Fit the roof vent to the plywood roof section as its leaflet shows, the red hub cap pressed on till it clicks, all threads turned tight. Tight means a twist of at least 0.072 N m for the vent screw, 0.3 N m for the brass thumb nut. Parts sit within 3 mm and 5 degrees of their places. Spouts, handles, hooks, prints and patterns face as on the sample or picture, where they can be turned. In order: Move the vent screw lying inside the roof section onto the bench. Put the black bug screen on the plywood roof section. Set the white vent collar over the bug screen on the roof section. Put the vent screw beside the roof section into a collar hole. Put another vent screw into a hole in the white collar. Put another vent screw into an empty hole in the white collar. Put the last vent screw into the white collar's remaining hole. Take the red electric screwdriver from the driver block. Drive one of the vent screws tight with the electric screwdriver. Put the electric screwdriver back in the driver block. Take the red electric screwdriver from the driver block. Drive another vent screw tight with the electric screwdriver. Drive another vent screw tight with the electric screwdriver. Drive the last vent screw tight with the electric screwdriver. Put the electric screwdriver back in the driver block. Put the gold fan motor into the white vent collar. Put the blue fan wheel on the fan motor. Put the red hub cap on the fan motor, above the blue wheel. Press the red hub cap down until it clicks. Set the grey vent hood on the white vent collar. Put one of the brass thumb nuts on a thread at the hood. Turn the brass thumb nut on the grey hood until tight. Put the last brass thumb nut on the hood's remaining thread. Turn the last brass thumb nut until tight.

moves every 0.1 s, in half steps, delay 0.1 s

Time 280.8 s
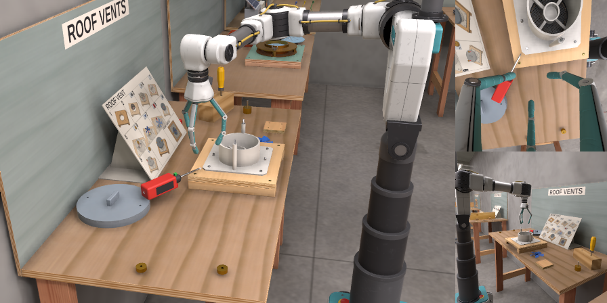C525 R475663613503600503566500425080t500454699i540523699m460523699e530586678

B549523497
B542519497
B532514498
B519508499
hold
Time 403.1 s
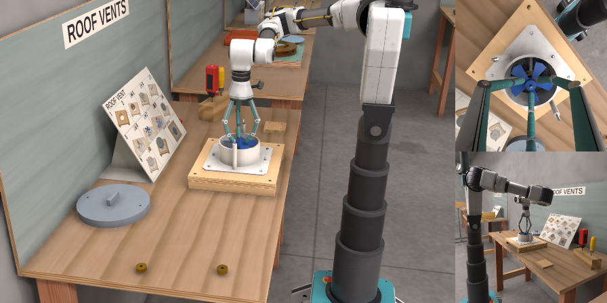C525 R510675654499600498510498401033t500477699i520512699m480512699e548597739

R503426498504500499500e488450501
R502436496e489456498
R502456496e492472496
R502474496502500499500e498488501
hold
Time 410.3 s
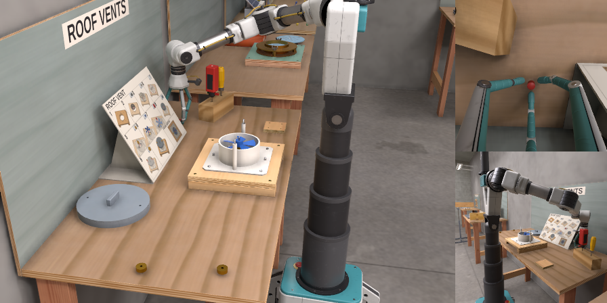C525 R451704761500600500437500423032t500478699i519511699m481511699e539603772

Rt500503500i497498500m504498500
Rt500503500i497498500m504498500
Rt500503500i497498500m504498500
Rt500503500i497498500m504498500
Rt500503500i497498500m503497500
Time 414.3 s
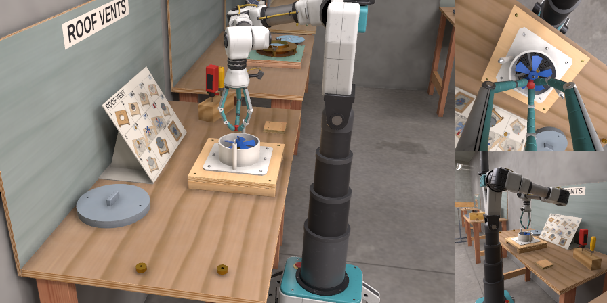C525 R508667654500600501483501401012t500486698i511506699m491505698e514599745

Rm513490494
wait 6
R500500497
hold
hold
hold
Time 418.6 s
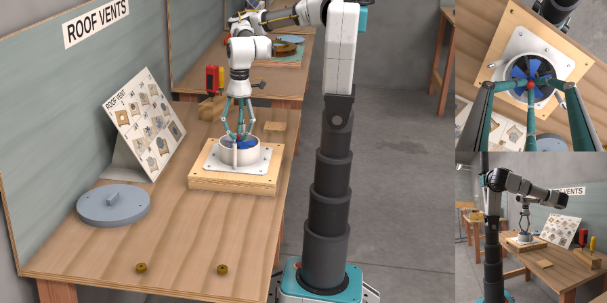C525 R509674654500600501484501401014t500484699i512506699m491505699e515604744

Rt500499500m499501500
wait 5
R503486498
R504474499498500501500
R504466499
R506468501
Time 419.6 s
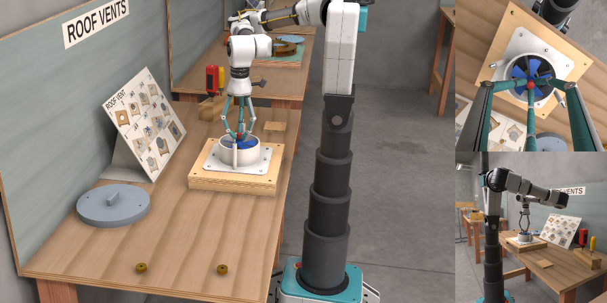C525 R510671654499600500484500401016t500483699i513506699m489506699e515603745

R504476499
hold
hold
hold
hold
Rt500501501i499500501m501500501
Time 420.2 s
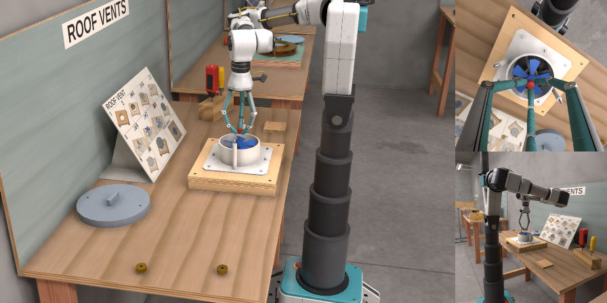C525 R510669654499600500484500401016t500483699i513506699m489506699e515601745

Rt500503501i497499501m503498501
Rt500504500i496499500m504498500
Rt500501500i499500500m502499500
Rt500507498i491495497m509495496
Rt500513495i484490493m516490492
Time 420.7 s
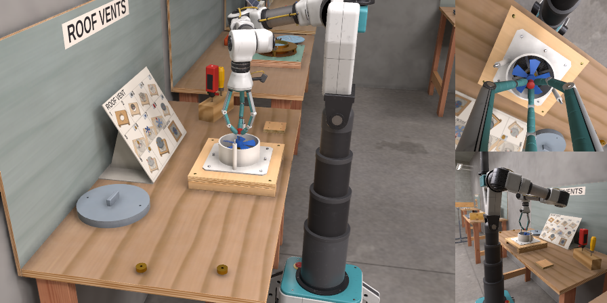C525 R510669654499600500484500401014t500484700i512507700m490506700e515601745

Rt500517493i479487490m521487489
Rt500516494
Ri480488491m519488491
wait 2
R502502499
R502506499
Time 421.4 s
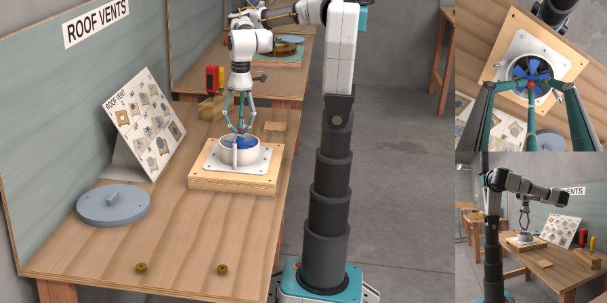C525 R510669654499600500484500401011t500486699i511506699m493505699e515601745

R502510499
R500512497
R500514497m518487491
R500514497
R503514498
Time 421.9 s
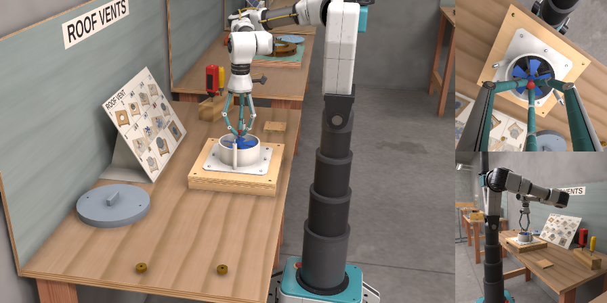C525 R510671654499600500484500401011t500486699i511506699m492505699e515603745

R503514498
R502514496
R500516497
R500520497
R502522499i481488491m516487492
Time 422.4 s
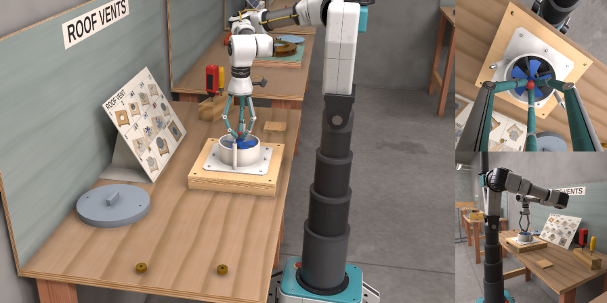C525 R510673654499600500484500401010t500485699i510506699m493505698e515604745

R502520499
Ri483486492m515487493
Rt500509497i489492496m512495496
Rt500509497i489492495m514495495
Rt500493503i506502503m496505503
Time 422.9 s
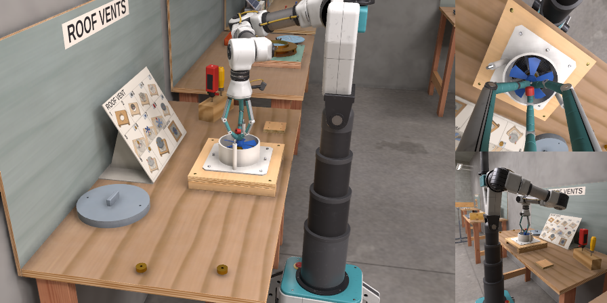C525 R509675654499600500484500401000t500492697i502504696m497499696e516605745

Ri502499503m500502503
R506498498
R506484498500498497500i500497502m498504502
R507472500t500499500i502498500m501502500
R506464498500500497500t500507498i494493497m509497497
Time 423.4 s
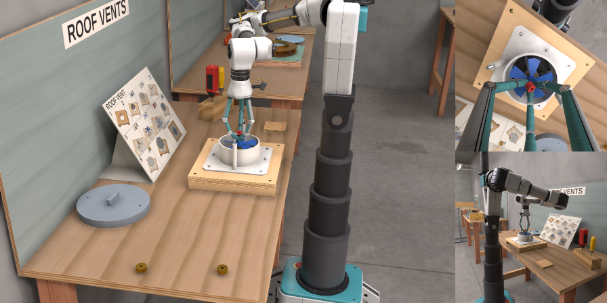C525 R510674654500600500484500401004t500485699i504504700m495502700e516604745

R505464496t500513495i486490492m517490492
R503476498t500509497i489494495m512493495
Rt500504499i492497497m508497497
Rt500498502i498501501m501502501
Rt500500502
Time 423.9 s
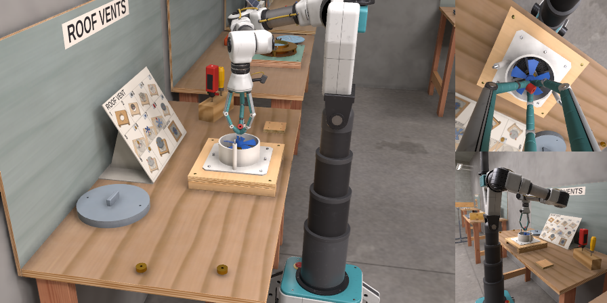C525 R510669654501600500484500401000t500492698i505501699m496499699e515602745

hold
Rt500503501
Rt500505500
Rt500505500
Rt500503499i495498498m506497498
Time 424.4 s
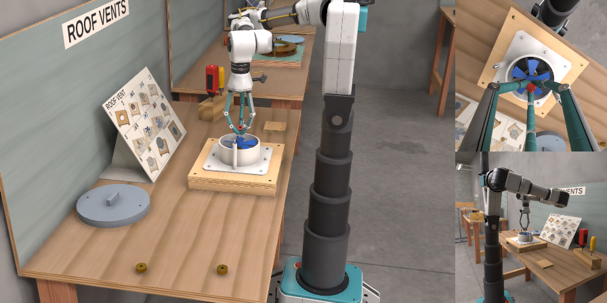C525 R510669654501600500484500401000t500492700i505502700m495502700e515602745

Rt500509496i486493494m514493494
Rt500515493i479488490m521488490
Rt500516493i477487489m523488488
hold
hold
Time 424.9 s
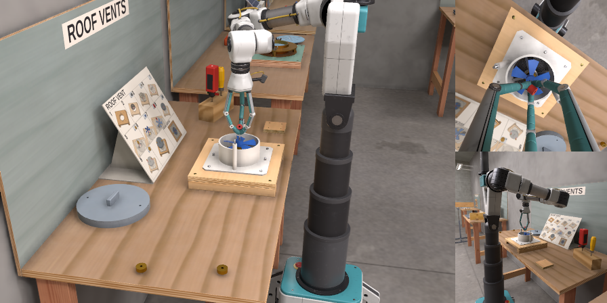C525 R510669654501600500484500401000t500497698i504501700m497502700e515602745

hold
R502504496
R502508496
R500510497
hold
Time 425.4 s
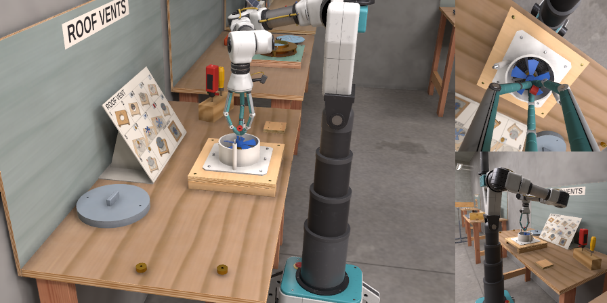C525 R510670654501600500484500401000t500497698i505502700m497503700e515602745

hold
hold
Rt500506498i486493494m513492494
R502496496t500501500i493497497m506496497
R502484496
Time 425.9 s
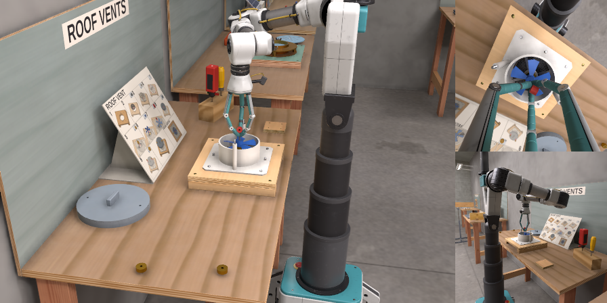C525 R510671654501600500484500401000t500496698i505502701m496503700e515603745

R502472496t500502499i493497497m507497497
R502460499t500502499
R502454499
R502456499
R502462496
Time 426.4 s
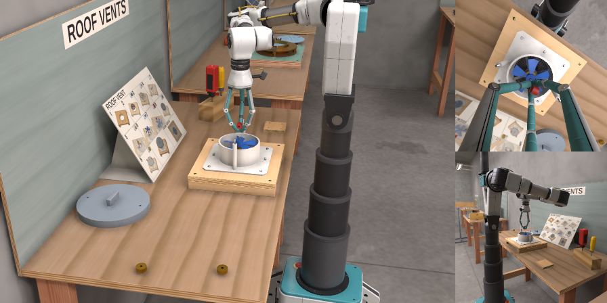C525 R510665654500600500484500401000t500494698i505502701m495503701e514599745

R502474496
hold
hold
hold
hold
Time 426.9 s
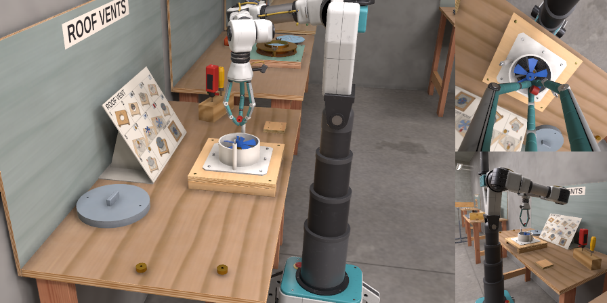C525 R510661654501600500484500401000t500494698i505502701m495503701e513597745

hold
B499500500
B497500500
B495500500
B494500500
R503498498 B492500501
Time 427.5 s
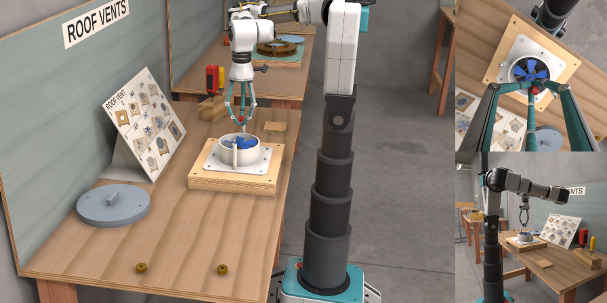C525 R512661654501600500484500401000t500494698i505502701m495503701e514597744

Ri493498497 B491500501
B491500500
B491500500
Ri493497497 B490499500
B489499501
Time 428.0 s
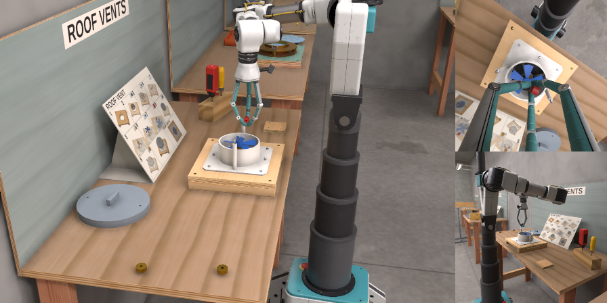C525 R517661652501600500484500401000t500495698i505503700m495503701e520597743

B490500501
B490500500
B491500500
B492500500
B494500500
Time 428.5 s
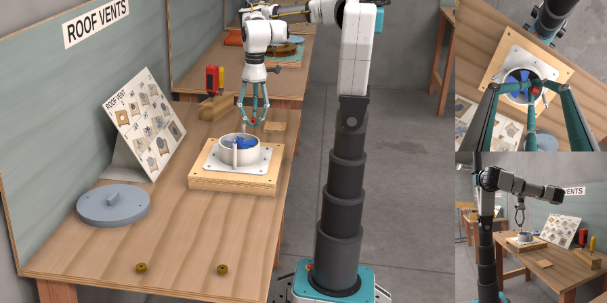C525 R522661651501600500484500401000t500495698i505503700m495503701e525597742

B495500500
B496500501
B497500501
hold
B499500500
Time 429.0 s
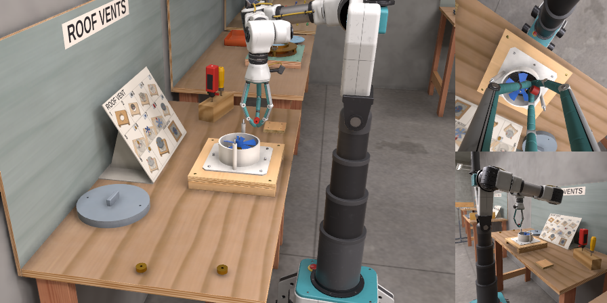C525 R524661651501600500484500401000t500495698i505503700m495503701e526597741

B498500500
B496500500
B494500500
B493500500
B492500500
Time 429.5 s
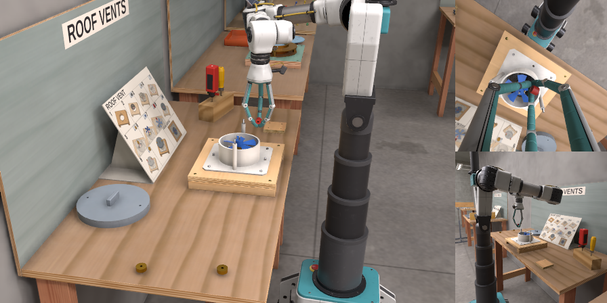C525 R526661650501600500484500401000t500495698i505503700m495503701e529597741

B491500500
B490500500
B490500501
B490500501
B490499500
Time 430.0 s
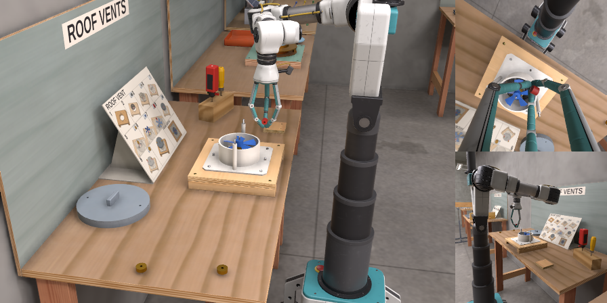C525 R531661649501600500484500401000t500495698i505503700m495503701e534597740

B490499500
B491500501
B492500501
B493500500
B494500500
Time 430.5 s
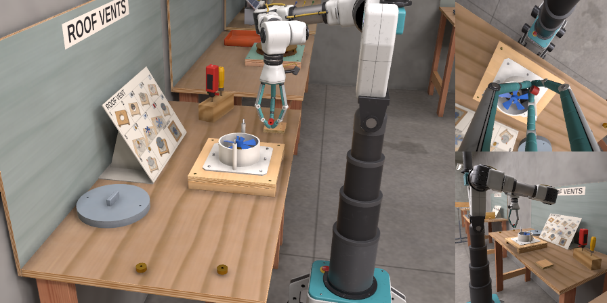C525 R536661648501600500485500401000t500495698i505503700m495503701e538597739

B496500500
B497500500
hold
B498500500
B497500500
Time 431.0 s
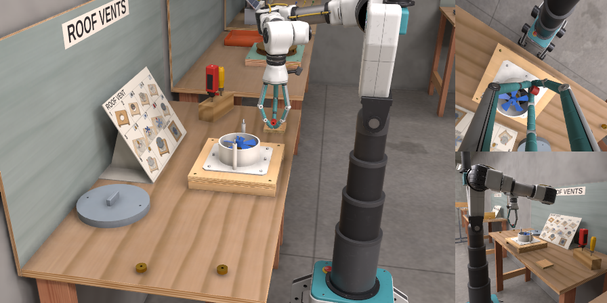C525 R537661647501600500485500401000t500495698i505503700m495503701e540597738

B496500500
hold
hold
hold
hold
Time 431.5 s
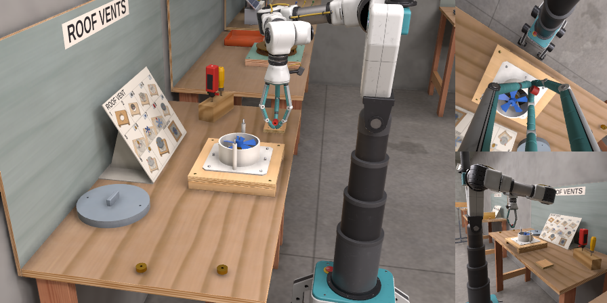C525 R538661647501600500485500401000t500495698i505503700m495503701e541597738

hold
R500498513500494500500
R494498532500486500500
R488500561500474500500
R483500582500466500500
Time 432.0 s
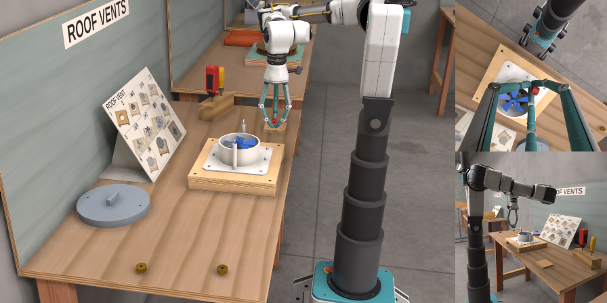C525 R538661650501600500489500401000t500495698i505503700m495503701e542596740

R482500600500458500500
R479500610500452500500
R478500615500450500500
R477500617501450502500
R474500616501448502500
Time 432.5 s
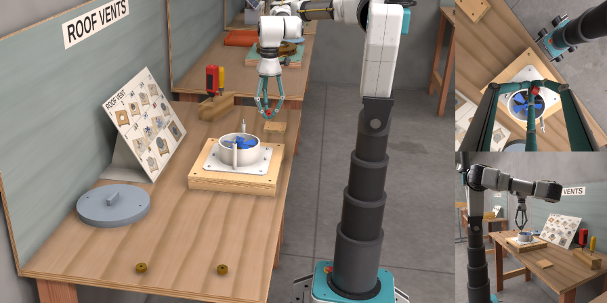C525 R533661671501600499519499402000t500495698i505503700m495503701e554593758

R470504614501448502500
R464508613503446500500
R459516610503446500500
R451522606502444499500
R446530602500442500500
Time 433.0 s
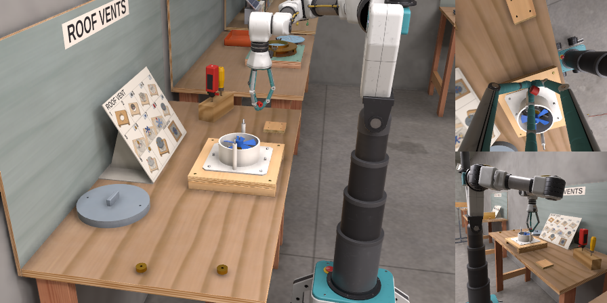C525 R525664697501600500557500418000t500495698i505503700m495503701e573590774

R439536595500442500500
R434540589501442502500e530500517
R430544584501442502500e517500510
R428548581501442502500e508502504
R428552578501444502500
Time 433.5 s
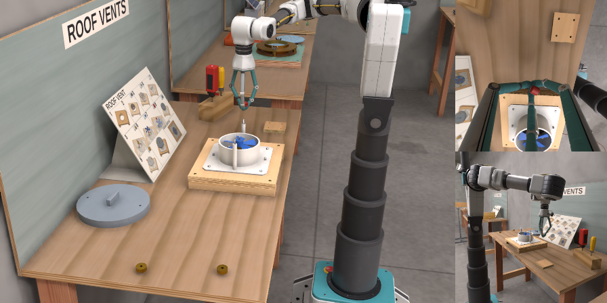C525 R512673716501600500584499446000t500495698i505503700m495503701e578590777

R430556574501448502500
R442564560501456502500
R455570546501466502500
R468578531501476502500
R477580519500484503500
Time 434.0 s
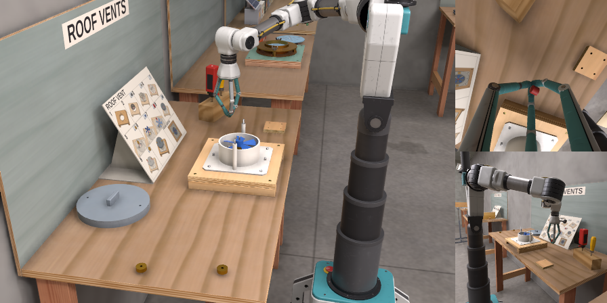C525 R501684727501600500596499472000t500495698i505503700m495503701e576593775

R486578511500490503500
R490568507
R495554504501496502500
R497542500
R499534498
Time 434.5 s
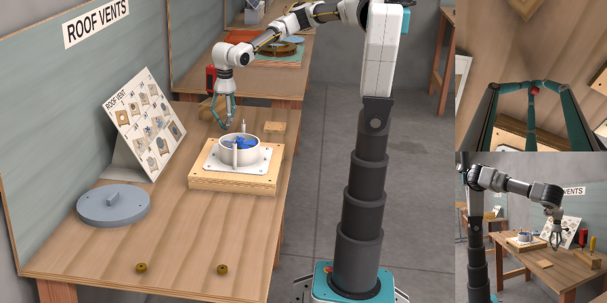C525 R498700730500600500598500478000t500495698i505503700m495503701e574600772

R500526497
R502518499
hold
hold
hold
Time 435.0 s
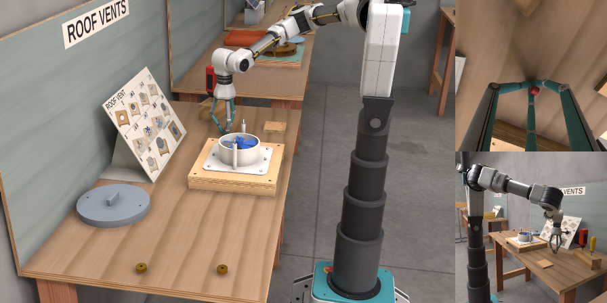C525 R497704730500600500598500478000t500494698i505503700m495503701e574602772

hold
R503498498502500506500
R506498498503500518500e529496519
R509498496506500528500
R509498496508500534500
R511498494507500537500
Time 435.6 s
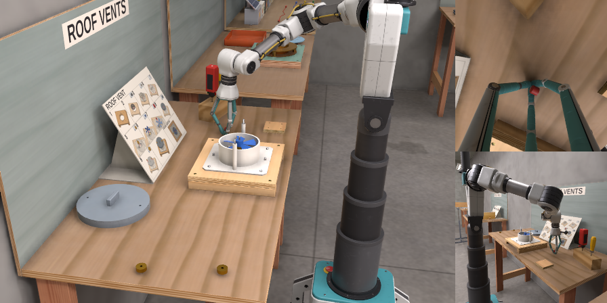C525 R497704730490600502597510478000t500494698i505503700m495503701e577602774

R508498494507500537500
R508498494507500537500
R509500496507500537500
R508500494505500531500
R506498495
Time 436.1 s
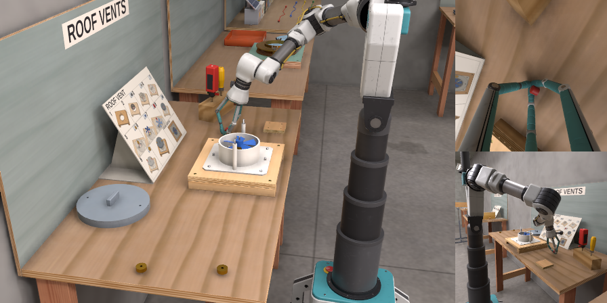C525 R497704730466594508591535479000t500494698i505503700m496503700e588605778

hold
hold
R500498497501500502500
hold
hold
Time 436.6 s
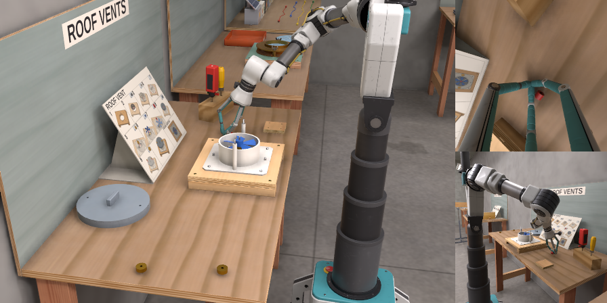C525 R497704730460591509589541480000t500494698i505503700m496503700e592606779

hold
R500498497501500502500
R503498498503500510500t500503499
R505498496504500519500
R508500497506500528500
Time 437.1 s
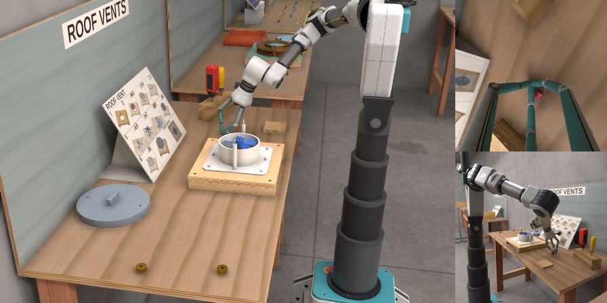C525 R497704730458590510588543480000t500495698i505503700m496503700e592607779

R509502496507500530500
R509502496508500531500
R508502497507500532500m507497497
R506502495507500532500
R508502497507498532500
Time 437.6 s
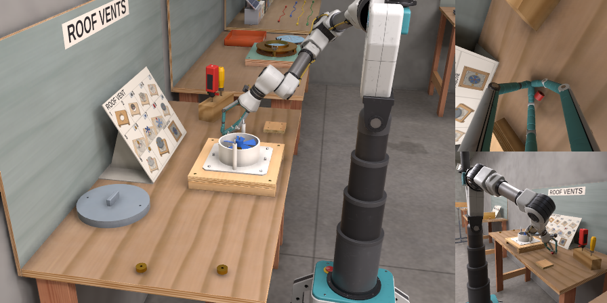C525 R497704730439578514576563483000t500495698i505503700m496503700e600613779

hold
R505500496
R502498496502500506500
Rm506496497
R500498497
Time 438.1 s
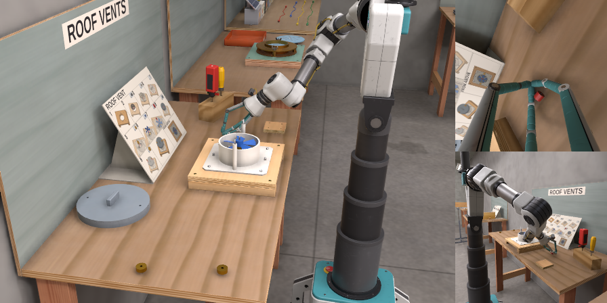C525 R497704730431571516569571485000t500495698i505503700m495503700e603616779

R500498497500500500500
R500490497
R500474497
R500460497496506495500t500501500i495498498m505498498
R500456497492516489500t500494500i503503499m497502499
